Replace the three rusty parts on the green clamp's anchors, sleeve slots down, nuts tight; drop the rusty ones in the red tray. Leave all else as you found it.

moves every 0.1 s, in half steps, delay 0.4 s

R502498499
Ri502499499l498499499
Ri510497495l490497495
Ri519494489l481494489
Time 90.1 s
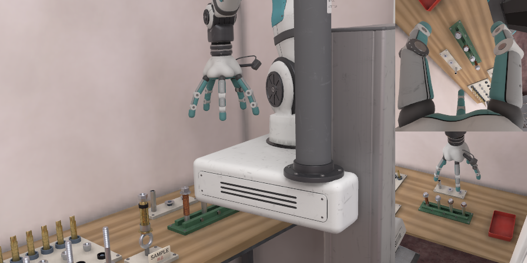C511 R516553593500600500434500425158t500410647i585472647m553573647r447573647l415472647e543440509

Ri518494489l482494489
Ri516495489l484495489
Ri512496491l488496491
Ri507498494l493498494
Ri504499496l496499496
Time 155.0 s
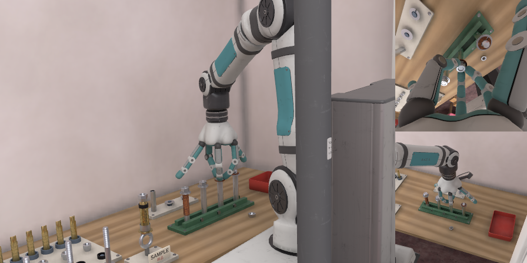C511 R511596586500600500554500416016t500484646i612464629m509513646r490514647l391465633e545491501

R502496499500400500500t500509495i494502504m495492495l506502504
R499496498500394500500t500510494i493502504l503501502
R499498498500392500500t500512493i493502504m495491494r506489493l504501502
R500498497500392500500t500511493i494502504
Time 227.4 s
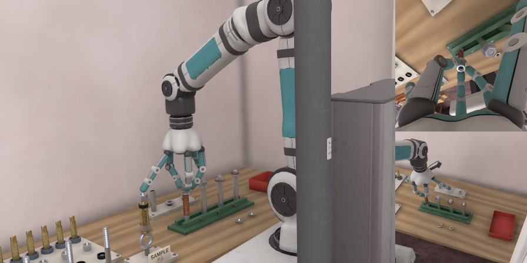C511 R487595563500600500578500437017t500483647i612463630m510513647r490514647l388463629e547490492

R502498499500456500500i494502504l506502504
R503496500500416500500t500511494i494502504l506502504
R503498500500396500500i494502504r507491494l506502504
R502498499500392500500i493502504l507502504
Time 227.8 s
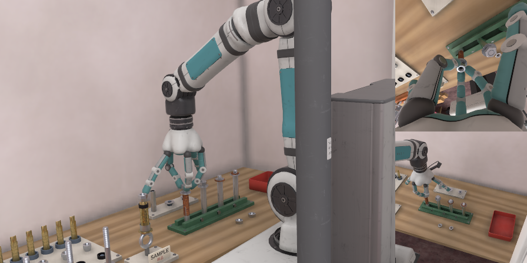C511 R487595563500600500578500437015t500485646i605466635m510512646r490513646l395466635e547490492

R502498499500392500500r508491494l507502504
R502498499500394500500
R502498499500394500500i497501502l504501502
R502498499500392500500
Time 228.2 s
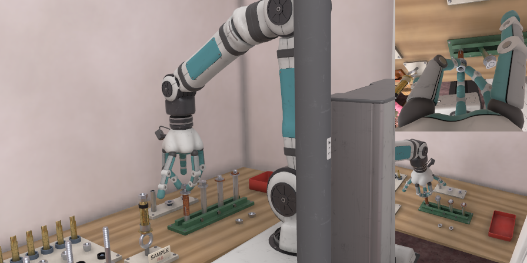C511 R487595563500600500599500485015t500485646i598468641m509512646r490513646l402468640e547490492

R502498499500392500500
R502498499500394500500i499500500l502501501
R502498499500394500500
R503498500500392500500
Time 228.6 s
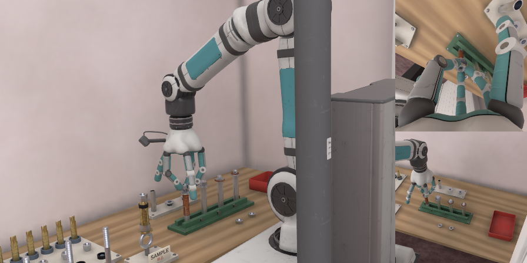C511 R487595563500600500580500560015t500485646i593470644m509513646r490513646l408470644e547490492

R503498500500392500500i499501500m493492494r508490493
R502498499500392500500
R503498500500394500500
R503498500500394500500
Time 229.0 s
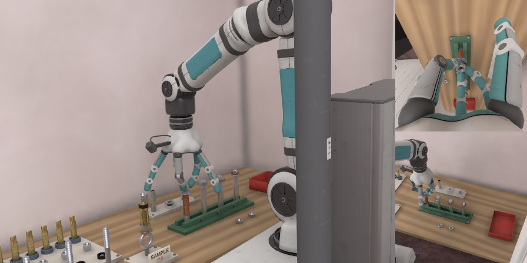C511 R487595563500600501512499599015t500485646i591470645m509513646r490513646l410471645e547490492

R503498500500392500500
R502498499502392499500
R502498499502394499500
R503498500500394500500
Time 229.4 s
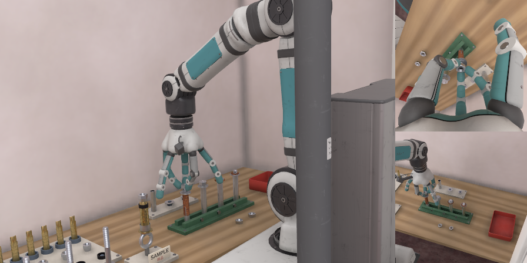C511 R487595563499600500437499578015t500485646i590471645m509513646r490513646l411471645e547490492

R501498502500392500500
R501498502500392500500
R503498500500392500500
R503498500502394499500
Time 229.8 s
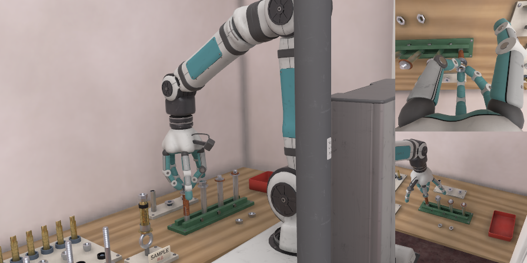C511 R487594563500600501400500509015t500485646i590471645m509513646r490513646l411471645e547490492

R502498499502394499500
R500500500500392500500
R501500502500392500500
R503498500500394500500
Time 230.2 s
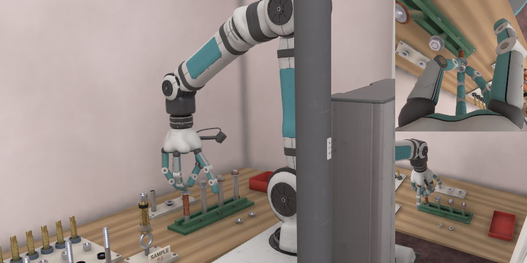C511 R487594563500600500425500434015t500485646i590471645m509513646r490513646l411471645e547490492

R502498499500394500500
R503494500500420500500
R501488502500464500500
R500484500
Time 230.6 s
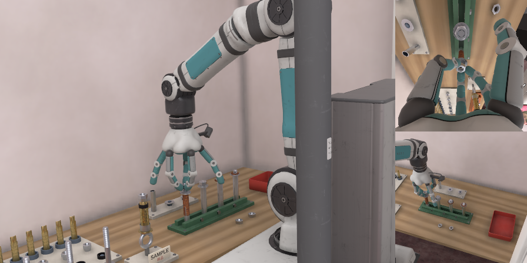C511 R487594563500600500495500400015t500485646i590471645m509513646r490513646l411471645e547490492

R502484499
R503488500
R503492500
hold
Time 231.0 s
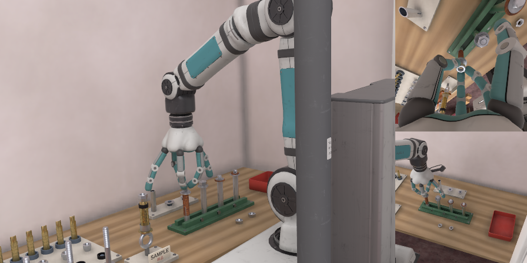C511 R487593563500600500549500413015t500485646i590471645m509512646r490513646l411471645e547490492

Rt499511494i499500500m493493495
hold
hold
R510498497500520500500
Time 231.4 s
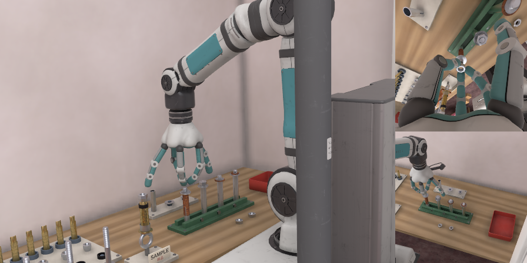C511 R487591563500600500549500413015t500485646i590471645m509512646r490513646l411471645e548490491

R521498495500544500500
R527498493498574501500
R528500492498596501500
R530500493500604500500
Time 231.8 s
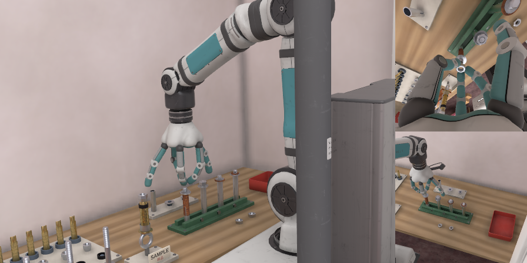C511 R487591563500600500547500412015t500485646i589471645m509513646r490513646l411471645e548490491

R528500494500606500500
R527500493500606500500
R527498493500606500500t499511494m494493495r509490492
R528498492499606498500
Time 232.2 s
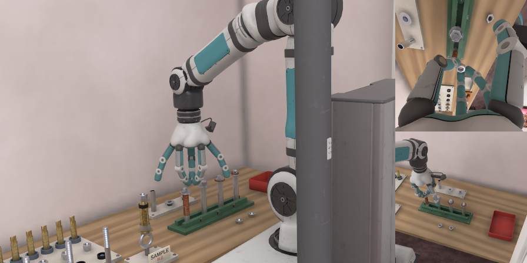C511 R493591561500600500490500401015t500485646i589471645m509513646r490513646l411471645e551490487

R528498492499606498500
R527500493500606500500
R527500493500606500500
R527498493500606500500
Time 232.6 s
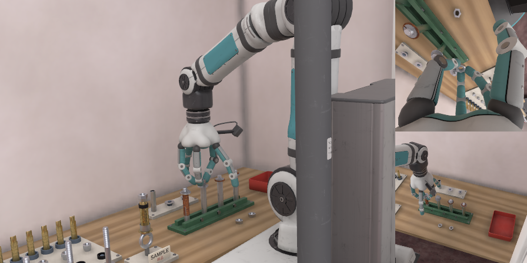C511 R499591559499600500422500438015t500485646i589471645m509513646r490513646l411471645e554490483

R528500492500604500500
R527510493498594501500
R525526494498576501500
R518554497499544498500
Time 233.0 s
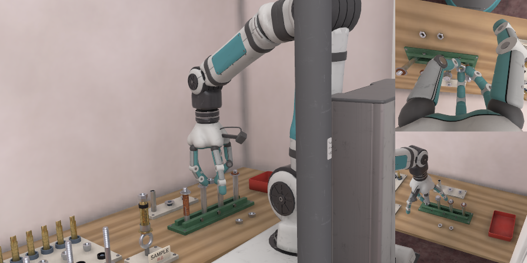C511 R504591558500600500401500512015t500485646i589471645m509512646r490513646l411471645e556491479

R509578498
R503590500500502500500
R501588502
R501572502
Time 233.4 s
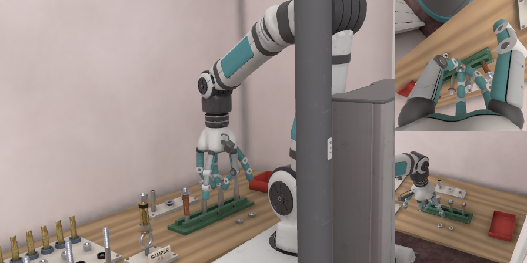C511 R510595556499600500427499569015t500485646i589471645m509512646r490513646l411471645e557491475

R502554499
R500534500
R500520500t499508496m495495497r506492495
R501510502t500503499m498498499r502497499
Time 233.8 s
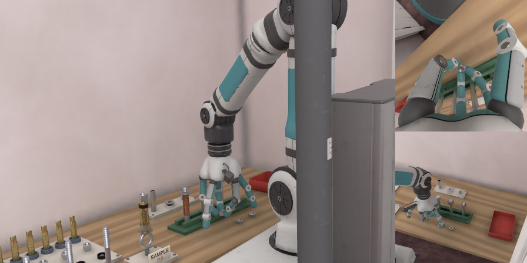C511 R510614556500600500429500571015t500485646i589471645m509512646r491513646l411471645e552490485

R503504500t500499500m500501500r500501500
Rr500501500
R502500499500498500500m500501499r500501499
R500500500t500499499m501501499
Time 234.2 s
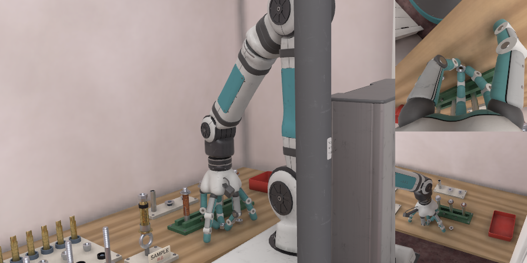C511 R510621556500600500429500571015t500484646i589471645m509513646r490513646l411471645e548490491

Rt500496500i503499499m502503500r498502500l497499499
Rt500493500i510497495m504505500r497504500l490497495
Rt500495501i513496493m503504501l487496492
R501496502t500496501i513496492l485495489
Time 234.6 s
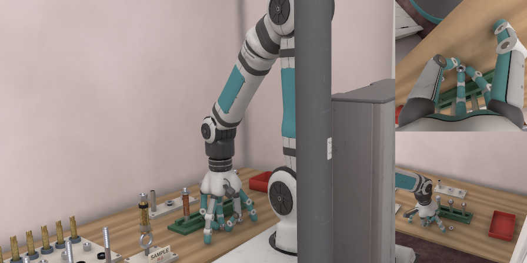C511 R510621556500600500429500570019t500483646i589471645m510514646r489515646l411471645e548490491

R503486500i512496492l486495490
R502472499i510496492l489496492
R502448499t500501500i508497493
R500426500t500501500i505498495l497499497
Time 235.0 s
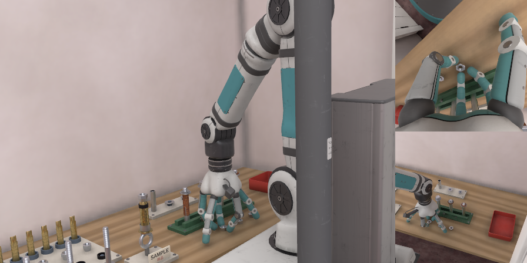C511 R510621556500600500428500570029t500478646i599468640m513518646r487518646l401468640e548490491

R500410500
R501406502i502499499l498499498
R503416500l496499496
R501436502l496499496
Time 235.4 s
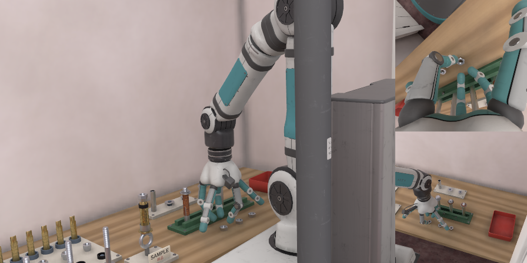C511 R510613556500600500428500570030t500477647i610464631m513519647r486519646l389464630e551490486

R500464503
hold
Rl497499497
hold
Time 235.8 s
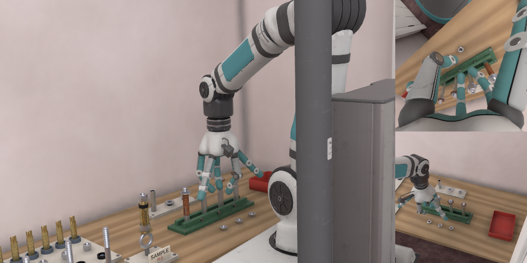C511 R510594556500600500428500570030t500477647i613463629m513519647r486519646l389464631e557491476

hold
hold
hold
R500500503
hold
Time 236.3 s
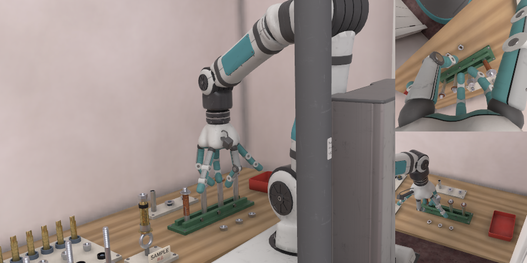C511 R510591556500600500428500570030t500477647i613463629m513519647r486519646l388464630e558492474

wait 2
R503496508
R507494517
R509492526
R510490530
R508492524
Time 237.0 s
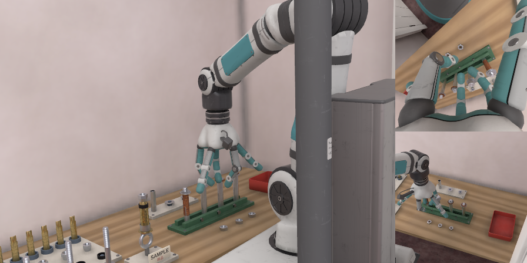C511 R510591556500600500428500570030t500477647i613463629m513519647r486519646l388464630e558492475

R506494515
hold
hold
R501500502
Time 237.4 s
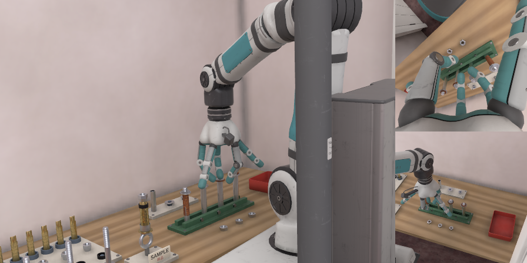C511 R511590560500600500428500570030t500477647i613463629m513519647r486519646l388464630e556491477

hold
Rt500499500r500500501
Rt500490503m506508503r495508504
Rt500469506m518525506r482525506
Rt500449503m531543503r469542503
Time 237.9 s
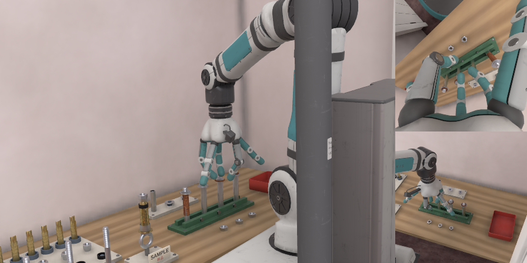C511 R512589563500600500428500570030t500477647i613463629m513519647r486519646l388464630e555491478

Rt500448498m533546497r467545497
Rt500462494m524533494r476533494
hold
Rt500492497
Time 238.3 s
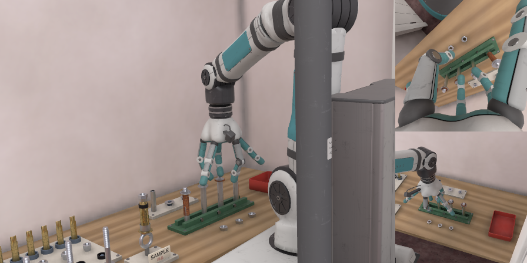C511 R512589563500600500428500570065t500458652i613463629m523532652r476533652l388464630e555491478

hold
hold
R504500509t500505500m500499500r501499500l499500499
R507500520t500511500m497496500r503496500
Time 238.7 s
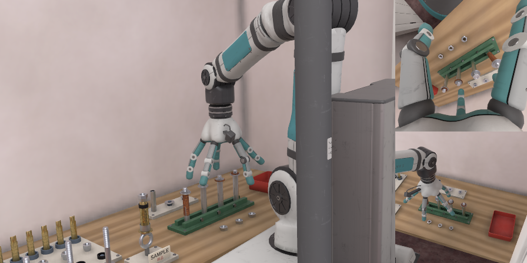C511 R512589563500600500428500570158t500412648i613463629m551571648r449571648l388464630e555491478

R510500530t500512500m495493500r505493500
R510500535t500510500m494492500r506492500
R512498536t500507499m494492499r506492499
R510498535t500505500m494492500r506492500
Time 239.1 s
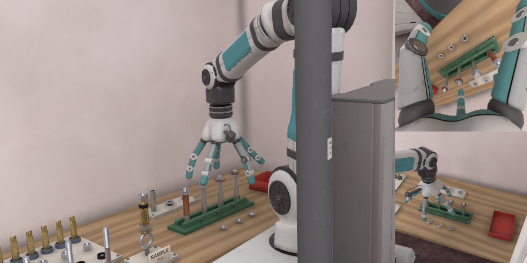C511 R513589564500600500428500570158t500413647i613463629m552572647r448572647l389464631e554491479

R510500535t500504500m494492500r506492500
R510500535t500505500m494491500r506491500
R512498536t500506500m494491500r506491500
R513500535t500507500m494491500r506491500
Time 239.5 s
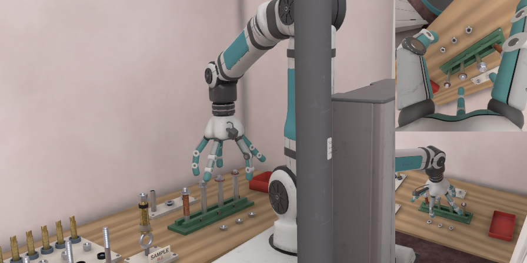C511 R515589572500600500428500570135t500426646i613463629m545562647r455562647l389464631e551490484

R510500535t500507500m494491500r507491500
R510500535t500507500m493491500r507491500
R512498533t500508500m493491500r507491500
R512498533501502502500t500508500m493491500r507491500
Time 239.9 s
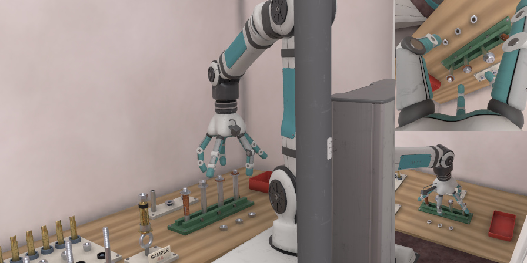C511 R516589578500600500428500570117t500431647i613463629m539553647r461553647l389464631e549490489

R510500535t500508500m493490496r507490496
R512500536t500509500m493490492r507490492
R512500536t500510500m493491489r507491489
R512498533t500511497m494492489r506492489
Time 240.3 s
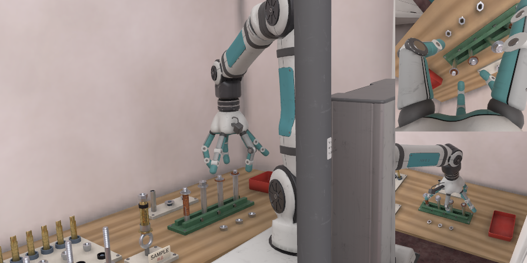C511 R519589587500600500429500570091t500441647i613463629m530541647r470541647l389464631e547490495

R509498526t500511493m494492493r506492493
R506500518t500511490m494492497r506492497
R504498509t500511489m498497499r502497499
Rt500510492m498497499r502497499
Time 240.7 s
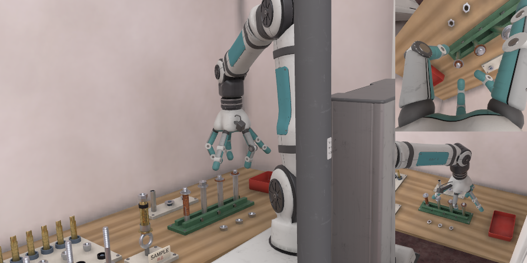C511 R521589595499600500429500570063t500452647i613463629m521529638r479529638l389464631e546491502

Rt500509496m498498500r502498500
R502500499t500507499m498498500
Rt500496502i499501501m498498499r501498499
Rt500494501i500501500m500499500r500499500
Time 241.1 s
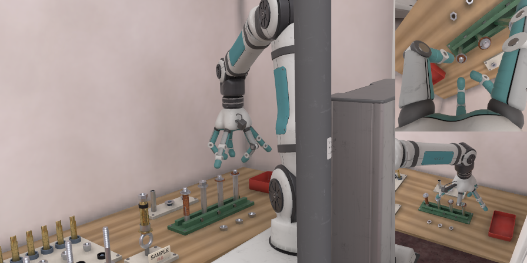C511 R522589598499600500429500570041t500467635i613463629m516522633r484522633l389464631e545491505

Rt500498500
Rt500505498i501500499
R500498497t500504499i501499499
Rt500504500
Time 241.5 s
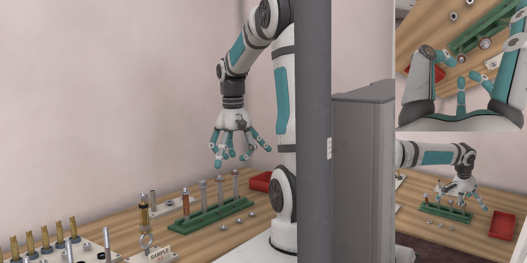C511 R522589598499600500429500570035t500471634i612464630m514520632r486520633l389464631e545491505

R502498499t500502499m499499499r501499499
Rt500504497i496501504m497497497r503497497l500499500
R502504499t500501499i499500500m499499499r501499499l498499498
R502512499t500501501m500501501r499501501
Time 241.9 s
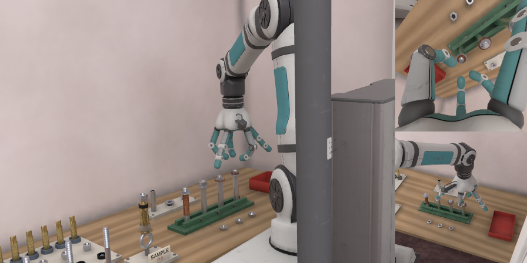C511 R522589598499600500429500570034t500473633i613464629m514520633r486519633l389464631e545491505

R500518500i501500499
R500520500i504499496m501501501r499501501
R502518499i504499496
R502512499
R500508500i504499496
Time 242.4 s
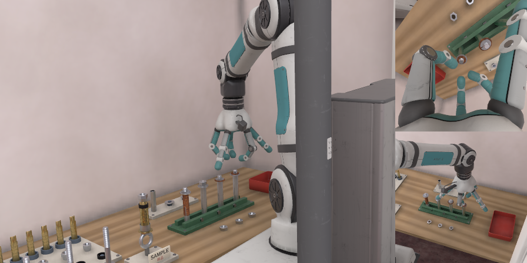C511 R522591598499600500429500570030t500476632i610464632m513518632r487518632l388463630e545491506

R500504500
R502502499i504499496
hold
hold
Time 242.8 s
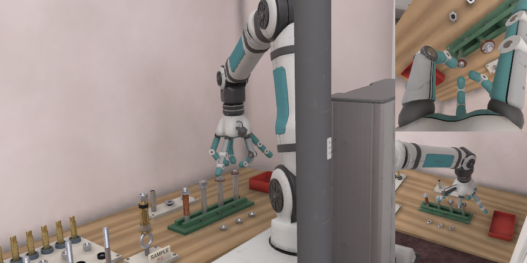C511 R522594598499600500429500570031t500476633i610464632m514519633r486519633l387463629e545492507

hold
R502508499t500501499i502499498m499499499
R502518499500502497500t500503498i500500499m498498498r502498498l501501501
R502520499t500501500i502499498m500499500r500499500l500500499
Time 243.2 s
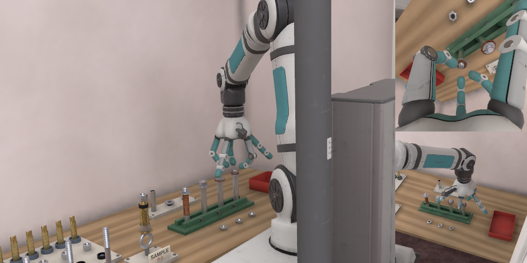C511 R522595598499600500429500570031t500476633i611464631m514519633r486519633l387463629e545492507

R500514500500500500500t500502499i501500499m499499499r501498499l501500501
R500508500t500503499i498500501m499498499r502498499l506502505
R502506499t500503498i495502504r502497498l506502505
R502502499t500499501i504499496m500500501r500500501l498500498
Ri509497492
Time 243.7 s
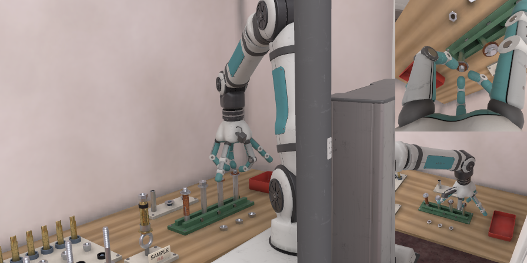C511 R522598598501600500430500571028t500478632i609465632m513518631r487518632l388464630e544492509

Rt500499502i509497492r500500502
Rt500504501m498497501r502497501l498499498
Rr503496500
Rt500505500m497496500r503496500
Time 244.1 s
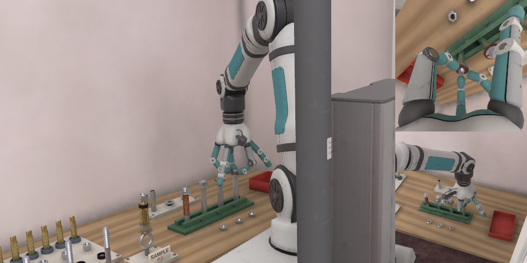C511 R522600598500600500429500571024t500480631i604466637m512517631r488516631l393465634e544492509

Rt500505500m497496500r503496500
Rt500501499m499499499r501499499l500500501
Rt500503498i496501504m498497498r502497498l503501503
Rt500504497i494502505m497497497r503497497l506502505
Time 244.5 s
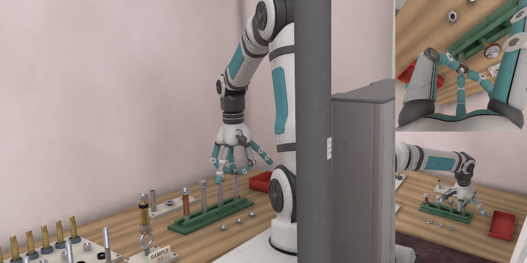C511 R522600598500600500429500571021t500482633i612464630m511515633r489515633l387464629e544492509

Ri494502505l508503507
R502500499t500504497i494502505l507502506
Ri494502505l504501503
R500500500i494502505l502501502
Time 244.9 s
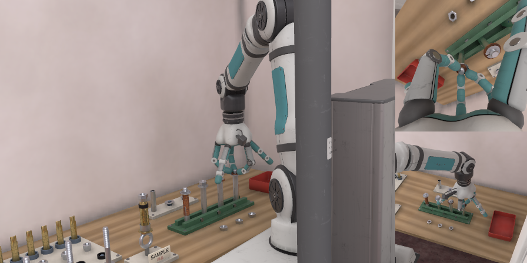C511 R522600598500600500429500571016t500484633i613463629m510513633r490513633l387463629e544492509

Ri494502504
Ri495502504l501501501
R502500499
Ri496501502
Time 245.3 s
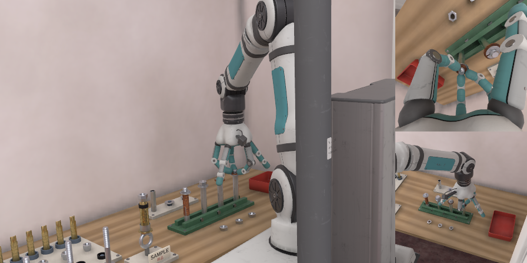C511 R522600598500600500429500571016t500484633i605466636m510514633r491513633l398467639e544492509

R502496499i500499500
R502488499
R500478500
R503472500
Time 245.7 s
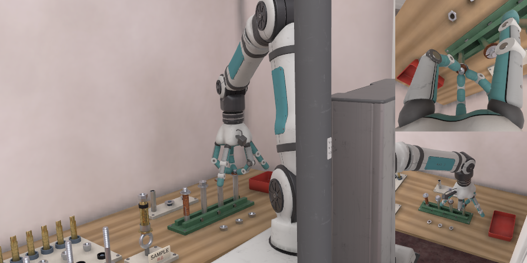C511 R522600598500600500429500571016t500484633i599468640m510514633r491513633l400468640e544492509

R514470509500504500500
R530470520500510500500
R550476538500518500500
R567484550500526500500
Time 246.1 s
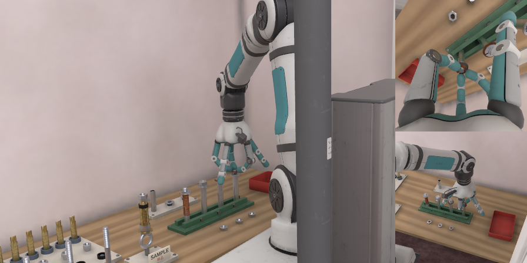C511 R522598598500600500429500571016t500484633i598467641m510514633r491513633l400468640e544492508

R578490559500530500500
R582496561500532500500
R584504560500532500500
R581512560502532499500
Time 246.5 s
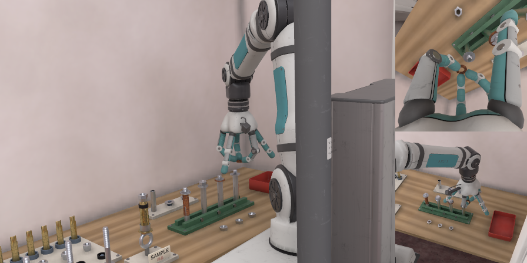C511 R528592603500600500435500576016t500484633i599467640m510514633r491513633l400468640e545492509

R576528556502530499500
R565544549502524499500
R549560536502514499500
R531566522
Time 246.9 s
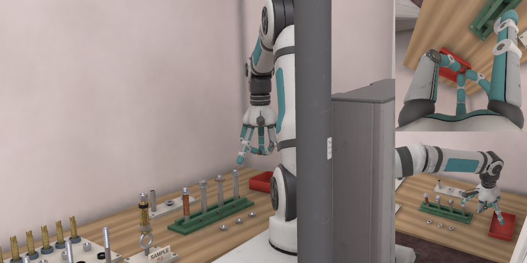C511 R545591616499600499454500589016t500484633i599467640m510514633r491513633l400468640e548495520

R514556509
R506542501
R500526497
R499514498
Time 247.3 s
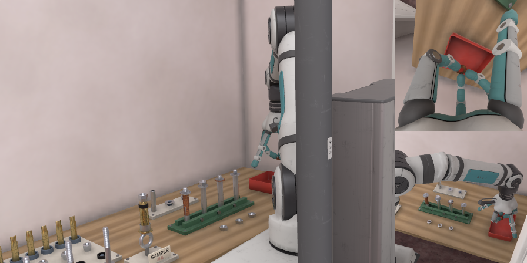C511 R560601627500600500471500596016t500484633i599467640m510514633r491513633l400468640e552501532

R499506498
R500502497
R500500497
hold
